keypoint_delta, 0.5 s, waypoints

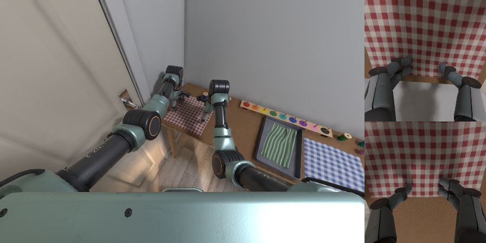R 138 594 436, -10 99 7, 45 -2 89, 55, tips 0 -37 146, 12 36 147, -12 35 147. L -26 594 523, 4 100 2, -45 3 -89, 56, tips 0 37 145, 12 -36 146, -12 -36 147. Base. Head 0 56. Camera 616, 0 83 56, 100 0 0

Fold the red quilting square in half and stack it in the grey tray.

R499507500499501497503501505t500500500i500500500m500500500 L501507499498501497502501505t500500500i500500500m500500500 B500500500
